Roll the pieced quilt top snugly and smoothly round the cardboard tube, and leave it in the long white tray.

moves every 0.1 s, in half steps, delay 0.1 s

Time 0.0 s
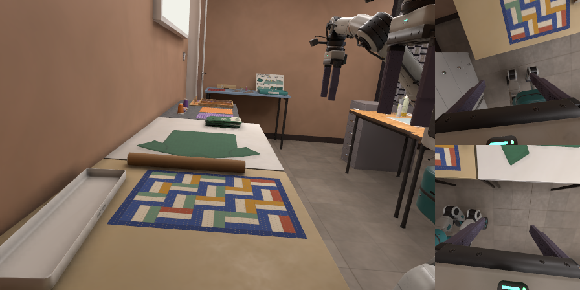C515 R611527548500600500513500599128e612473474 L584520383500600500513500599128e615468316

hold
B504500502
B516500506
B531500511
B544501515
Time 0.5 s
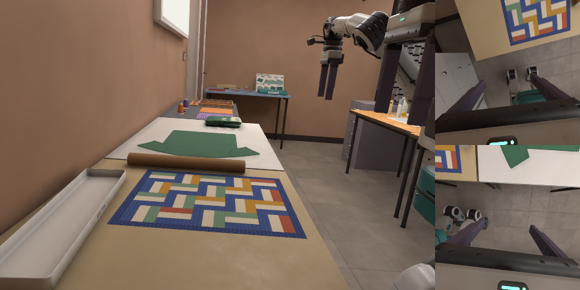C515 R602527548499600500511500599128e604473474 L578520382499600500511500599128e610468316

B553501518
B556501520
B555501520
B549501518
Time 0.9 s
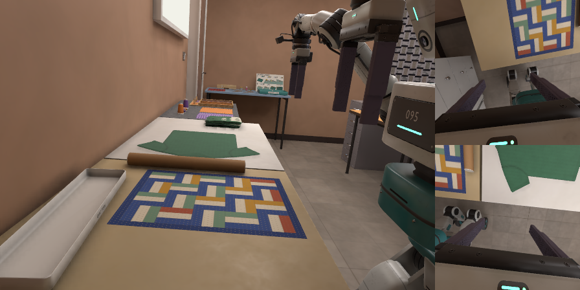C515 R574527546500600500506500600128e584473473 L558520379500600500506500600128e597468315

B539500514
B526500509
B511500504
hold
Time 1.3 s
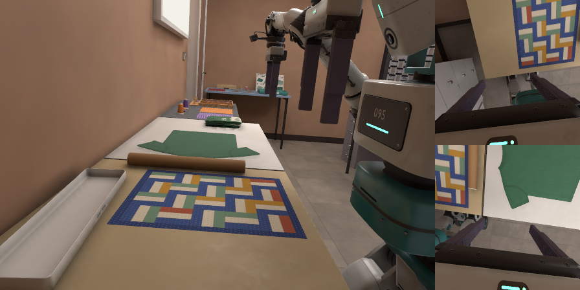C515 R553527544500600500502500600128e562473470 L543520377500600500502500600128e582468314

hold
hold
hold
hold
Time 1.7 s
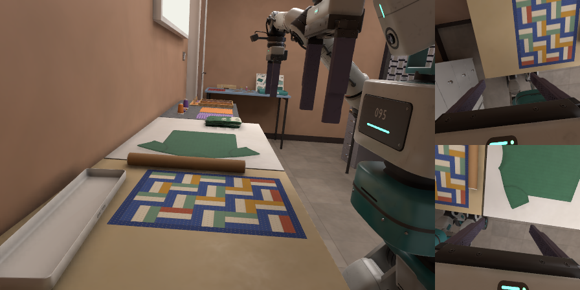C515 R554527544500600500502500600128e563473471 L544520377500600500503500600128e583468314

hold
Re507492500
Re522478501
Re533468502
Re538466503
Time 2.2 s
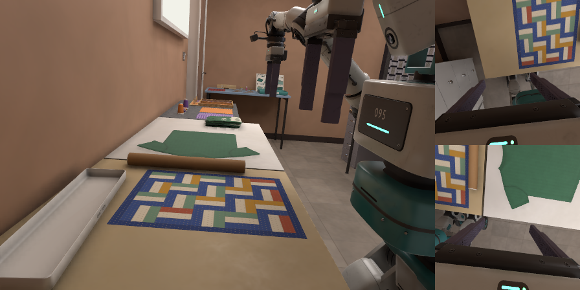C515 R554527544500600500502500600128e565470471 L544520377500600500503500600128e583468314

R494504495500500500460e533472499 L500504500500504500460
R466520475500500500460e515490486 L502516504500518500460
R437536457500500500460e491510471 L504528508500532500460
R425544450e476524465 L504534508500536500500
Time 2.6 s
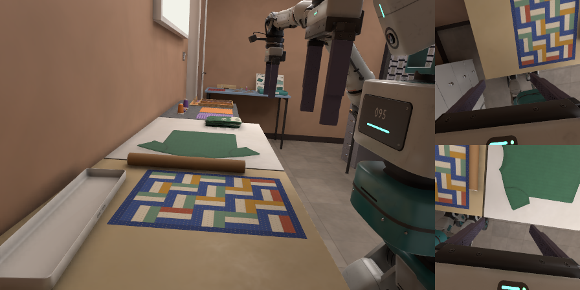C515 R549530540500600500502500600128e570466468 L545522377500600500512500599116e581469313

R426546449e473528466 L506536509500538500460
R428544450500500500470e475530470 L506534509500538500460
R428544450 L506534509500538500460
R426544449 L506534509500538500464
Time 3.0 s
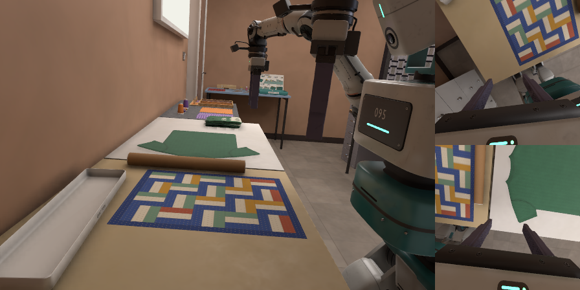C515 R532540529501600500502500600087e564473461 L546530379500600500540500592063e578473312

R428544450e486520485 L506534509501538498500
R428544450e498502499 L506534509501536498500
R428542450e494506501 L506534509500536500500
R426542452e482522497 L506534509500538500500
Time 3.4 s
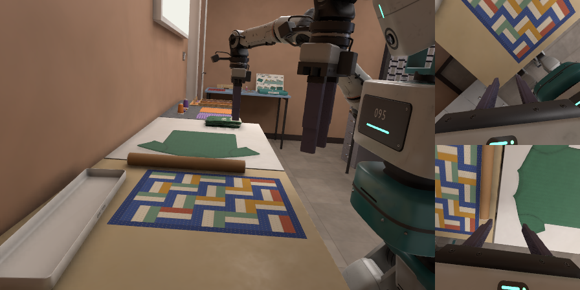C515 R516550518501600500502500600084e561477459 L547538381500600500565500576048e574477312

R428544450499500502500 L504534508500538500500
R426544449 L504534508500538500500
R428544450 L506534509500538500500e486512499
R428544450 L506534509500536500500e487510501
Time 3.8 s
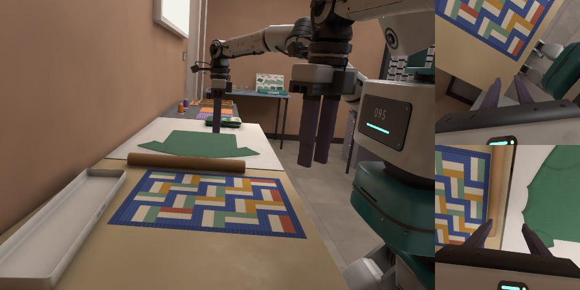C515 R499560507501600500502500600084e555486458 L548545383500600500584500554038e570480312

R426544452 L506534509500536500500e484514501
R425544450 L506532509500538500500e482518501
R434540455 L506530509501534498500e484516501
R463524473 L502518504500520500500
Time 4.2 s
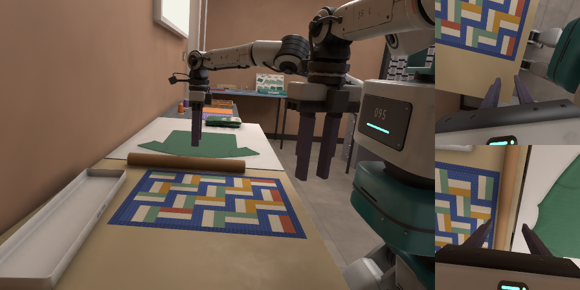C515 R485568497501600500502500600084e549494460 L549552385500600500595500531038e567482312

L502506501500506500500
hold
hold
R493466517499500504500
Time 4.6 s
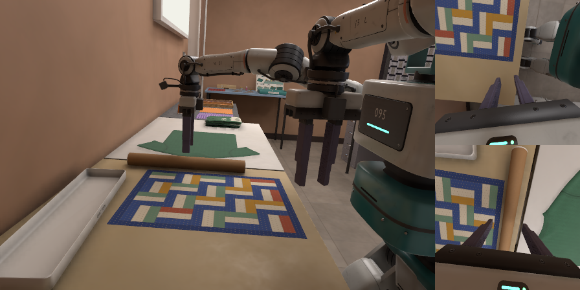C515 R480571494500600500502500600084e548498461 L550554386500600500598500522038e566483312

R488432533501500508500
R489420539500500510500
R490430535499500509500
R494458523 L498500499
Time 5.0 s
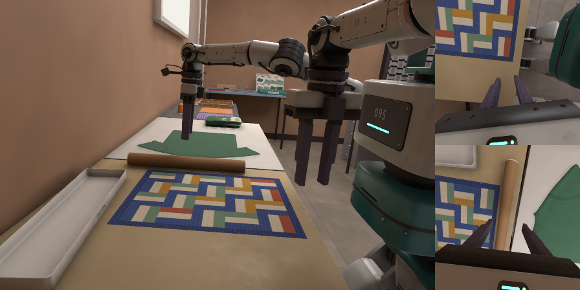C515 R478560499495600500502500600084e549494466 L550554386500600500598500522038e566484312

hold
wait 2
R500500500
hold
R499500502502500501500
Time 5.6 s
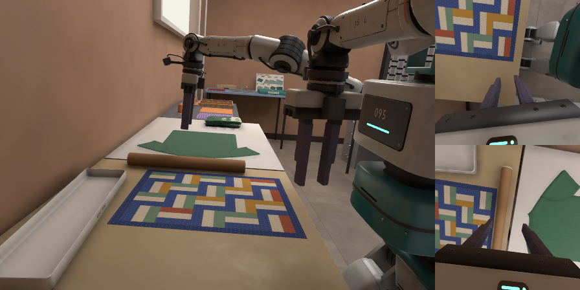C515 R478554502493600500502500600084e549492469 L550554386500600500597500522038e566484312

R494504518508500503500
R488510548516498505500
R478516581525498506500
R472514610536496509500e483536510
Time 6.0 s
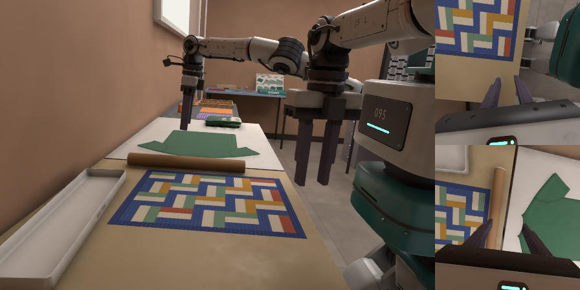C515 R475556512490599511502489599084e548495470 L550554386500600500597500522038e566484312

R467508634547492510500e483546507
R464498649557486510500e481550509
R462482655565480505500e483556510
R460464651572476500500e486562509
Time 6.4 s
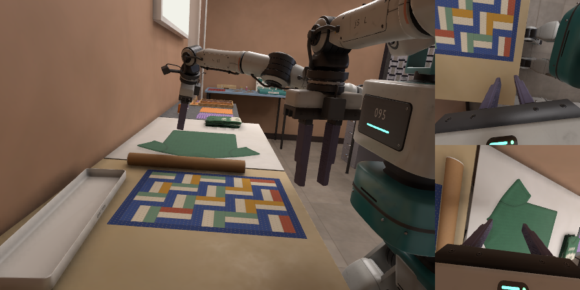C515 R469557540483589543495455589084e545503472 L550554386500600500597500522038e566484312

R454450632576470498500e485562507
R448442606575466492500e489564505
R442438577574464487500e491566506
R436440547569464483500e495562506
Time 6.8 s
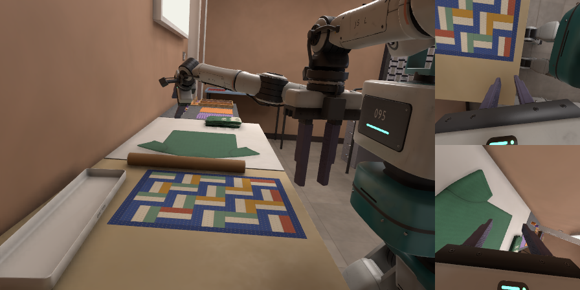C515 R459545567472555579475417550084e542516475 L549554386500600500597500522038e566484312

R436452520562464483500e498556503 Le500500500
R441464499552468483500e499546502
R451476489541474485500e503542500
R464484489529482491500
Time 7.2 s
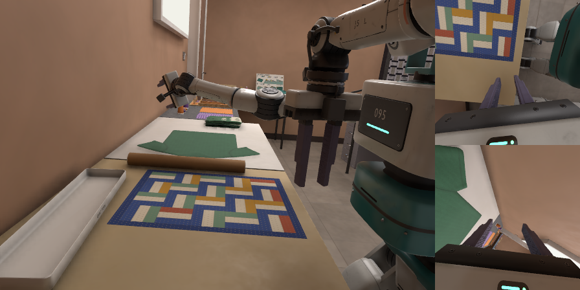C515 R445536570456524587456410503084e541528477 L549554386500600500597500522038e566484312

R480496493516490495500
R492498497
hold
hold
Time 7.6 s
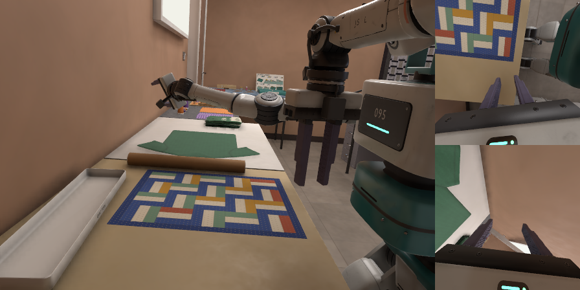C515 R442535569451517586453412490084e541532477 L550554386500600500597500522038e566483312

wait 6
R500498503
R503490512504498501500
R504476528512496501500
R506458546520496500500
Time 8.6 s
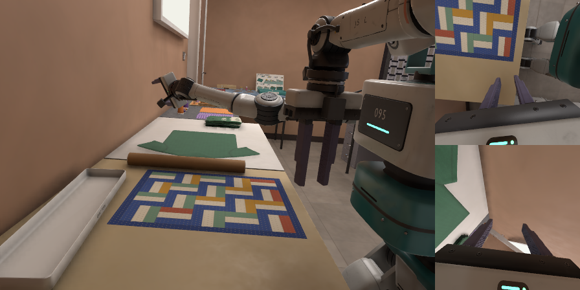C515 R442532572450513586454412486084e541532478 L550554386500600500597500522038e566484312

R510438564528494498500e505510538
R511422570534490497500e509520549
R514408569542488496500e510520554
R514398559551486490500e514520559
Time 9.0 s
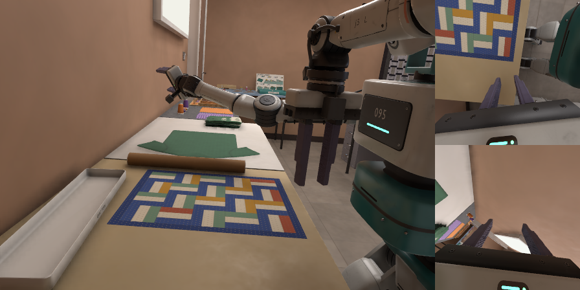C515 R445515587445492583453420461084e543535489 L550554386500600500597500522038e566484312

R510398544557484487500e518520567
R507404525562482483500e521522570
R500420503566478477500
R491438481570476472500
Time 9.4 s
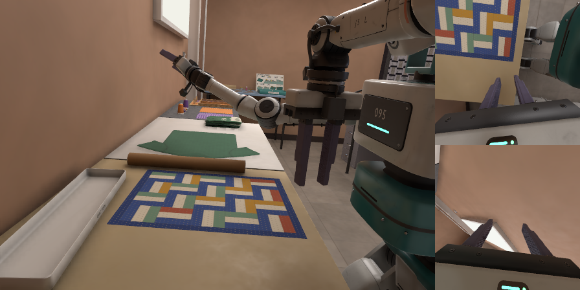C515 R446496593434469568452449429084e546538500 L550554386500600500597500522038e566483312

R484470461568474468500
R477514446566472464500e542524568
R473550438561470463500e546520563 L500500500
R477584439554470460500e545518557
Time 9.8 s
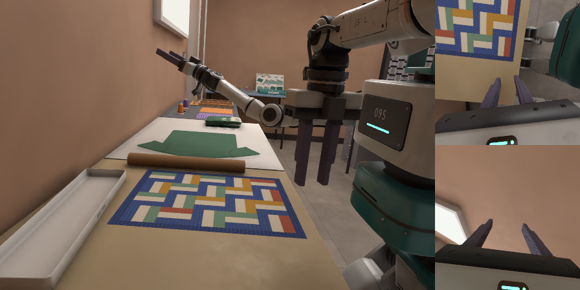C515 R442494584414463534462504407084e554543515 L550554386500600500597500522038e566484312

R487606446548470461500e544514549
R498614454541472463500e540510544
R511612464535474469500e536508539
R518602471528476471500e534504532
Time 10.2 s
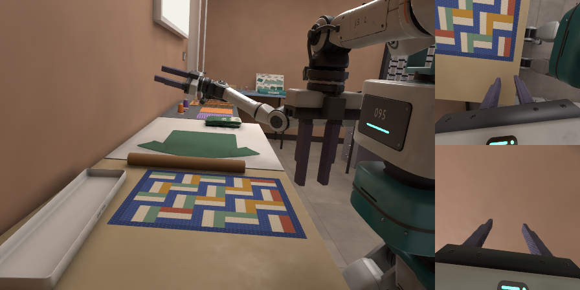C515 R440517573401483504489543411084e564546526 L550554386500600500597500522038e566483312

R521586481522480476500e527500527
R521568488516484482500e520498520
R516548492511488488500e515496511
R509524494506494492500
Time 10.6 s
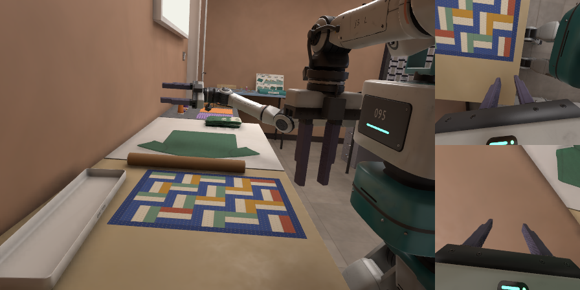C515 R445535568401501488510558419084e571547532 L550554386500600500597500522038e566484312

R504508498
hold
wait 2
R498500496502500501500
R495500484504496501500
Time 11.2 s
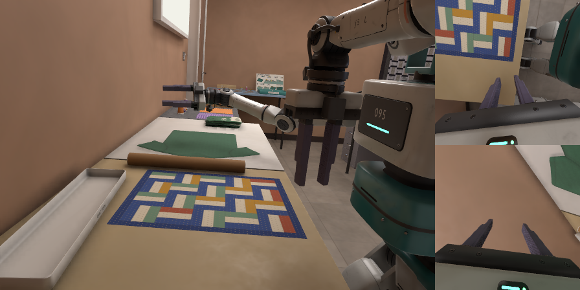C515 R445536568401503487512558420084e572547533 L550554386500600500597500522038e566483312

R489500465510490497500
R485500439518484496500
R482502415526478494500
R480504394532472494500e481482491
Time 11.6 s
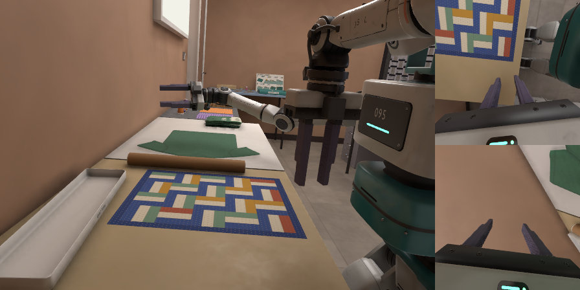C515 R443536560402505480518564426084e570546531 L550554386500600500597500522038e566483312

R482506378537466493500e480474490
R490512367545460493500e475472487
R499518358550454492500e474468481
R509524355553452492500e472466480
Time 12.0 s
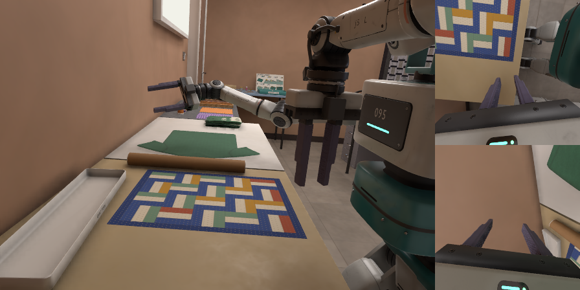C515 R439538534410519460538581454084e566542529 L550554386500600500597500522038e566483312

R522530360557448492500e475464477
R535538370560446492500e472460477
R545542387560444492500e476458475
R554546408561444490500e476454475
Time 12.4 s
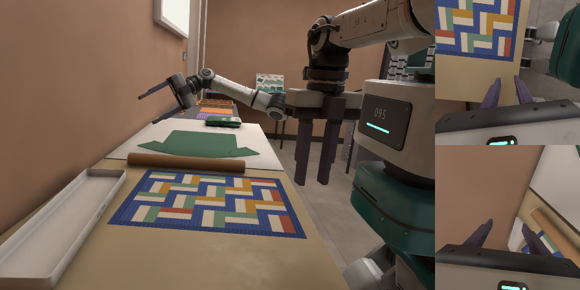C515 R443545503432546444550586510084e560534524 L550554386500600500597500522038e566483312

R561544430560446489500e479452475 Le501500498
R564542453559448486500e483452473
R568538475558450485500e486456475
R566530494553452484500e490456476
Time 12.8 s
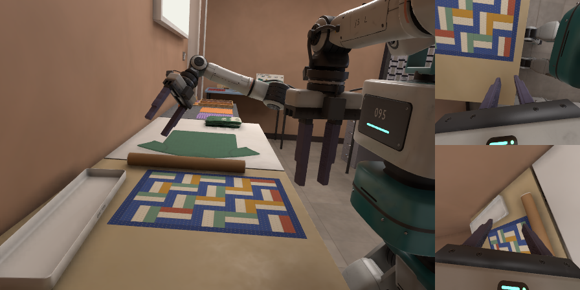C515 R456555487460577450540564566084e555524519 L550554386500600500597500522038e566483312

R562522510549458484500e488456476
R556514521545464483500e495460479
R550508526539470484500e496464482
R545502530535476483500e496470482
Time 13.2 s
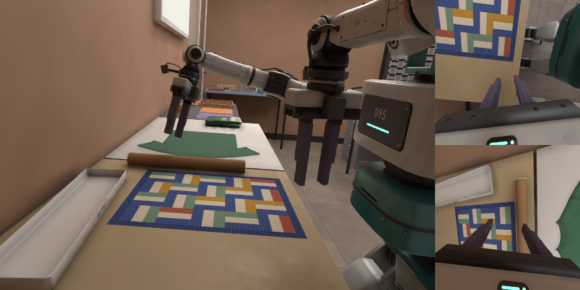C515 R471560489485596478517525595084e553513514 L550554386500600500597500522038e566484312

R536496529529480487500e498472486
R528496523523484489500
R521496518516490492500
R512498511509494494500
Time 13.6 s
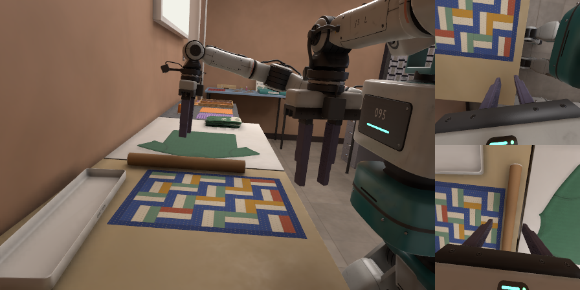C515 R478560494495600495505505600084e553509512 L550554386500600500597500522038e566483312

R504500505
hold
hold
hold
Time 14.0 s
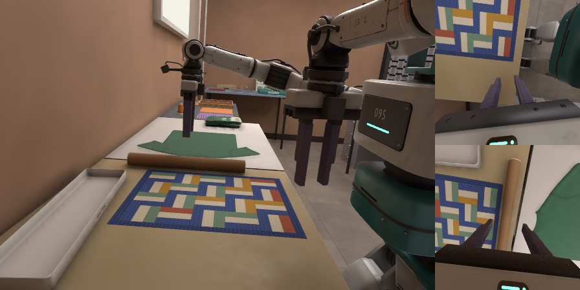C515 R480559496498600499502501600084e553508511 L550554386500600500597500522038e566483312

hold
R500536497500500500492
R500572497
R501580498500502497500
R500570497e496528505
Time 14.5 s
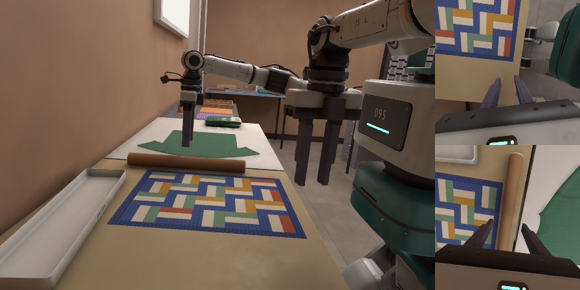C515 R480569496499600499503501600076e553512513 L550554386500600500597500522038e566483312

R500564497501500498500e499518502
R500560500e496522502
R500550500
R500540500
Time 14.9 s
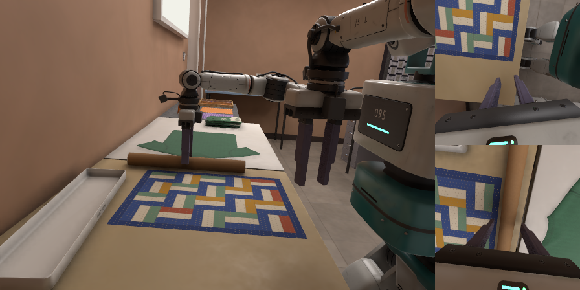C515 R480584495500600500503500600076e552519514 L550554386500600500597500522038e566483312

R500524500
R500508500
hold
R500498500500500500460
hold
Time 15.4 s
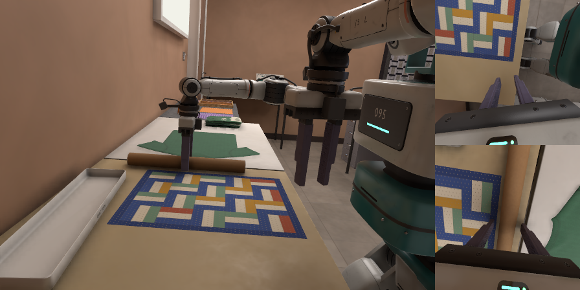C515 R480588495500600500503500600076e552521515 L550554386500600500597500522038e566483312

hold
R500500500
hold
hold
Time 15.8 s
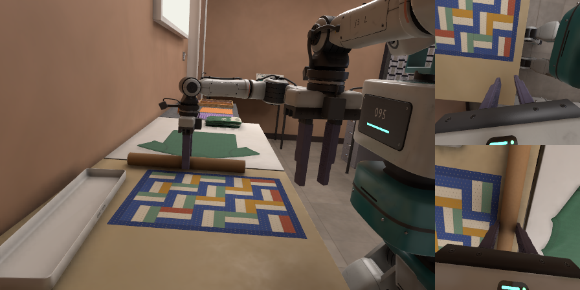C515 R480587495500600500503500600044e552521514 L550554386500600500597500522038e566483312

R500496500
R500472500 L500500500500502500500
R500446500500498500504 L500500500500506500500
R505446494500484500500 L500502500500508500500
R509460487500470500500 L500504500500508500500
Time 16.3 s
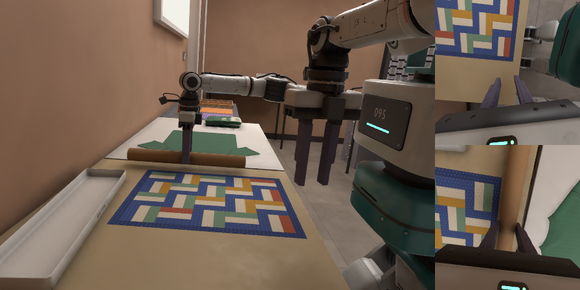C515 R480582495500600500502500600043e552518514 L550554386500600500598500520038e566483312

R520472480500464500500 L500504500500506500500
R526478472500464500500 L501504498500506500500
R529484467500464500500e509486511 L501506498500508500500
R533490462500464497500 L500506500500508500500
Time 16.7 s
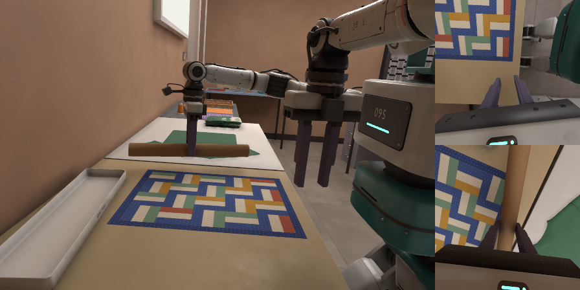C515 R484574490499600500473500596043e555515517 L550555386500600500599500514038e565485312

R538494458498464499500 L500506500500508500500
R541498451500462500500 L502508501500506500500
R548500444500462500500 L502510501500506500500
R554502436498464499500 L500510500500508500500
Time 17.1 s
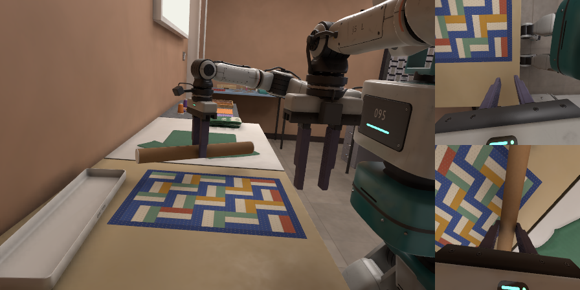C515 R492573481499600500450500587043e556514519 L550557386500600500600500509038e564486312

R559502432498464499500 L500510500500508500500
R561502430500464497500e500492497 L500510500502508501500
R561502430500464497500 L500510500502508501500
R558502433500462500500 L500510500500506500500
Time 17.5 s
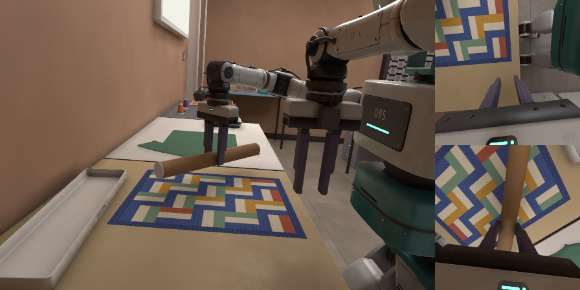C515 R504574466500600500428500569043e557514520 L550559386500600500600500503038e564487312

R552504439500462500500 L502512501500506500500
R547504445498464499500 L502512501500506500500
R540506452498464499500 L500508500500504500500
R534510460498464499500 L500502500
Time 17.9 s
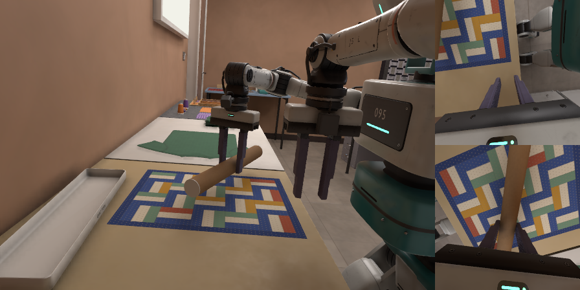C515 R517575451499600500409500542043e554514516 L550562386500600500600500498038e562488312

R530516465501464498500
R529522467500464500500
R527526470498464499500e492504487
R520524475498468499500e492506487
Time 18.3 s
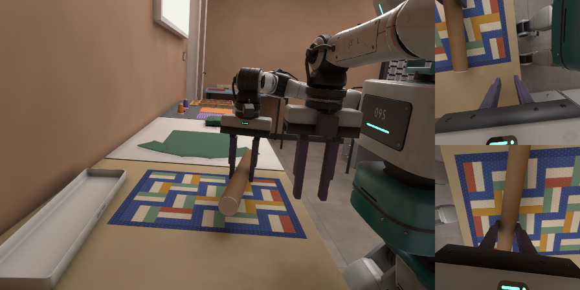C515 R523578444500600500402500519043e552516513 L550562386500600500600500498038e562488312

R511514485500480500500
hold
R500500500
hold
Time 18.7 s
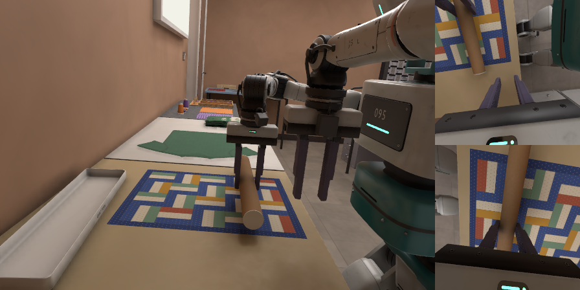C515 R526582441500600500400500503043e551517511 L550562386500600500600500498038e563488312

R500502500
R501514496 L500500497
R500528493 L498500496
R500526493
R498518496500500500515 L500500497
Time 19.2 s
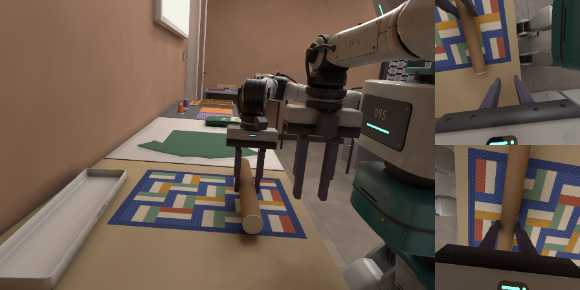C515 R526585440500600500400500503043e551518511 L550562385500600500600500498038e563489311

hold
R500502500
hold
hold
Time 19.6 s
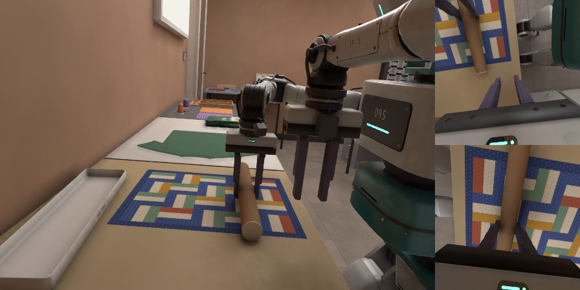C515 R526587439500600500400500503058e550519510 L550562385500600500600500498038e563489311

hold
R502494501 L500500500500502500500
R500458510 L502502501500508500500
R502426521500500500480 L500504503500514500500
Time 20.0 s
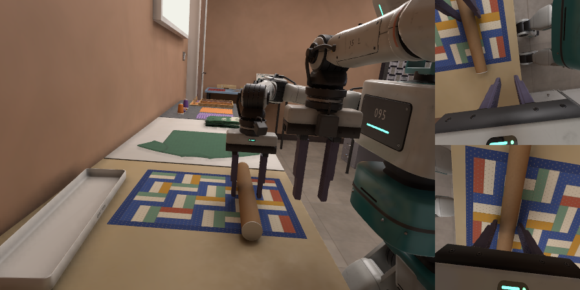C515 R526584440500600500400500503058e551518511 L550562385500600500600500495038e563489311

R513440534499492502500 L501508506499518502500
R525474548500482500500 L503514507500518500500
R541490562501480498500e541494559 L505518511500518500500
R554492572501480498500 L503520512500518500500
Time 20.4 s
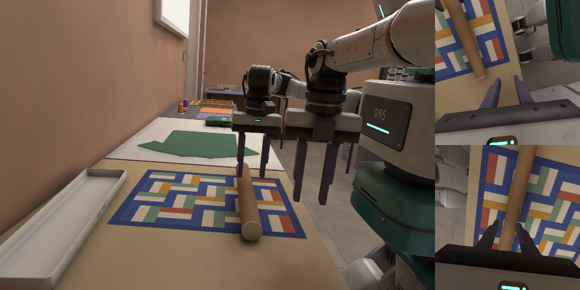C515 R531575450500600500400500493038e558514521 L550565387500600500598500481038e561490312

R563492580500480500500 L504522515500518500500e487502515
R564496581500480500500 L505526516500518500500e487502518
R562498575501478498500 L506530519500518500500
R555500564501478498500 L508534520500518500500
